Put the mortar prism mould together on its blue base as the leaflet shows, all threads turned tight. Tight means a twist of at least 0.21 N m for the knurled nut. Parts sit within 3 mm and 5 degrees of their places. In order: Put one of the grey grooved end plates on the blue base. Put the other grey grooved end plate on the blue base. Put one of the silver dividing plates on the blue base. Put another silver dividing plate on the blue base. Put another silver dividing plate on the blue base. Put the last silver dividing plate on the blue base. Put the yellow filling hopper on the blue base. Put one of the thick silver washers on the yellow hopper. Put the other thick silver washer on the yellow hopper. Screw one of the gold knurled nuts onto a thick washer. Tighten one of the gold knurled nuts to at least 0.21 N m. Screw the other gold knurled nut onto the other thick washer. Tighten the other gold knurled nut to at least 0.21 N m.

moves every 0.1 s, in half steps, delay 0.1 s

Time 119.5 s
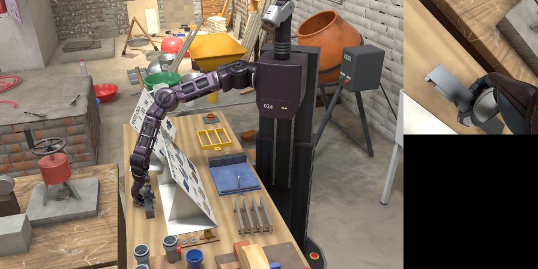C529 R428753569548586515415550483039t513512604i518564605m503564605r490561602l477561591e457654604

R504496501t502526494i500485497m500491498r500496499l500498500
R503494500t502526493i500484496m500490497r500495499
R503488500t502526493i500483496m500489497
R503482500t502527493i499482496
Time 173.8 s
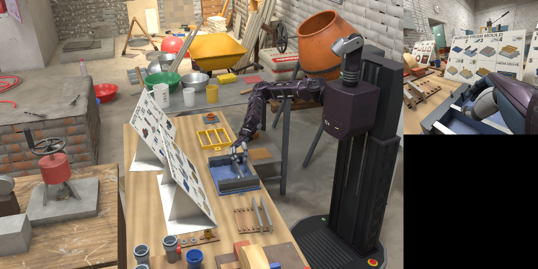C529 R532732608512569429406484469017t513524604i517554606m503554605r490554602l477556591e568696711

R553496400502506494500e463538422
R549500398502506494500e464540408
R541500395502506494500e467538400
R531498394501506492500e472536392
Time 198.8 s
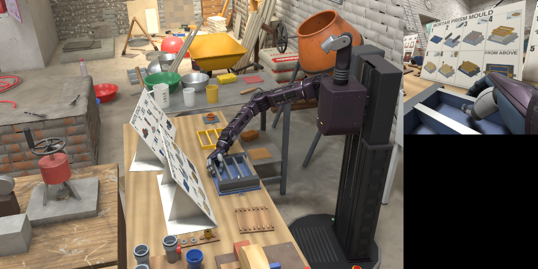C529 R503748610512568428405487472014t513526604i518553606m505552605r490550602l477550592e563703695

R502496499t500500501l500502500
R502490499
R502480499l500501500
R502464499
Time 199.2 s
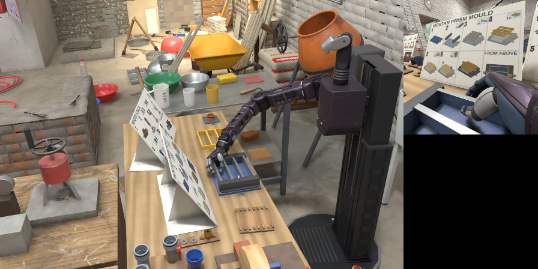C529 R503747610512568428405487472017t513524605i517554606m504554605r490555602l477556592e563701696

R502454499
R502454499
R502460499
R502476499
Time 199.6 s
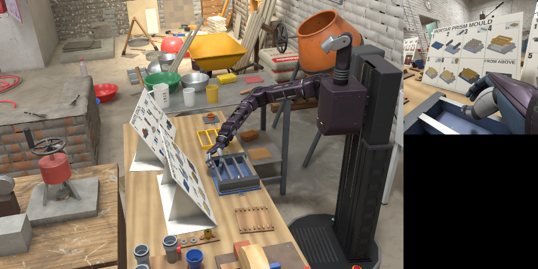C529 R503739611512568428405487472017t513525605i517554606m504554605r490555602l477556592e562695698

R503490496
R503498496
hold
hold
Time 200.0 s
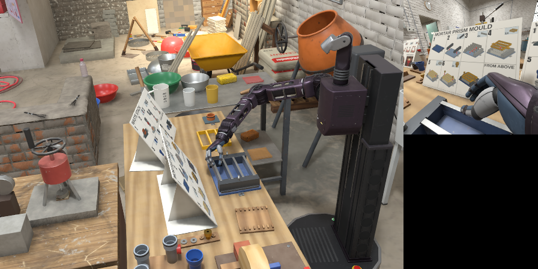C529 R503737611512568428405487472017t513525605i517554606m504554605r490555602l477556592e562694698

hold
hold
R502500499
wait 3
R500480504t500489500i500511500m500511500r500511500l500511500e496478505
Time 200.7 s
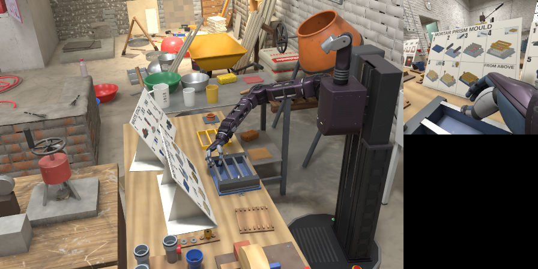C529 R503737611512568428405487472017t513525605i517554606m504554605r490555602l477556592e562694698

R499464516503500501500t500477500i500523500m500518501r500521500l500519500e501466520
R502462546507502501500t500475500i500525500m500522501r500521501l500523497
R503478575511504499500i500516499m500518499r500516500
R501490598512504498500t500492499m500511499r500509499l500507497
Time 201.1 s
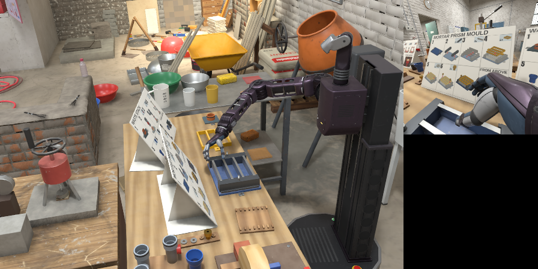C529 R502731619511571431404488473066t513500605i518580606m504577606r489578603l477580590e563688705

R501494606512502498500
R501498610515502499500
R501498610515504499500
R501498610515504499500e536490556
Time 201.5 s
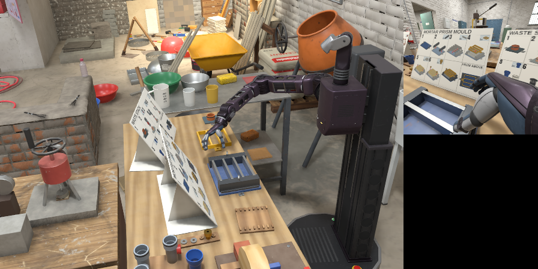C529 R502731642510577437404492475071t513498605i518582605m504582605r489582602l477580590e570687719

R501498610514504497500e536486551
R501496610515504499500
R501498610515504499500
R501498610515504499500
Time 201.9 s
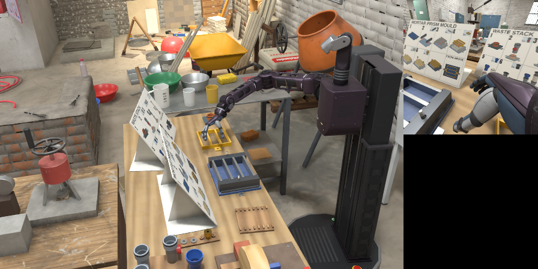C529 R502731662509582444403495477071t513497605i518582605m504582605r489582602l477580590e575685726

R499498611514504497500
R499496611513504500500
R500500608513504500500e526494525
R501510598513504500500e521498518
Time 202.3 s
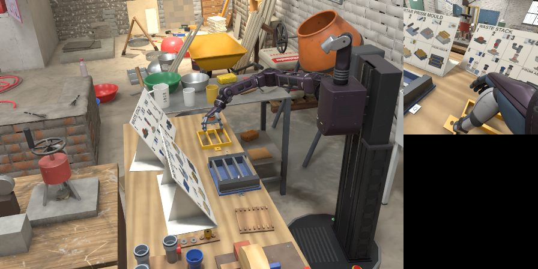C529 R501731685508587452402497479071t513497605i518582605m504582605r489582602l477580590e582685733

R500524583512502498500e514506509
R501540558508502498500e508516503
R500548534506502499500e501520497
R501548515e497520495
